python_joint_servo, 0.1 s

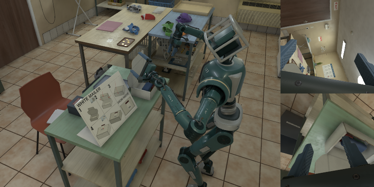R joints 92 63 -66 108 99 -97 2, 450 -267 1093, 21 21 -95, -71 71 0, 56. L joints 33 88 -12 126 39 -14 -53, 494 288 1284, 88 -43 19, -32 -25 91, 110. Torso joints 377. Base. Camera -5 1356 1964, 32 -73 -61, -91 -41 0
right.servo_j([1.607, 1.099, -1.153, 1.887, 1.720, -1.688, 0.038])
right.gripper.move(0.056)
left.servo_j([0.577, 1.532, -0.213, 2.197, 0.684, -0.245, -0.918])
left.gripper.move(0.110)
torso.move(0.377)
base.move(0.000, 0.000, 0.000)

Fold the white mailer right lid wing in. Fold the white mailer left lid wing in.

right.servo_j([1.606, 1.100, -1.154, 1.886, 1.720, -1.688, 0.037])
left.servo_j([0.790, 1.431, -0.426, 2.205, 0.894, -0.523, -0.695])
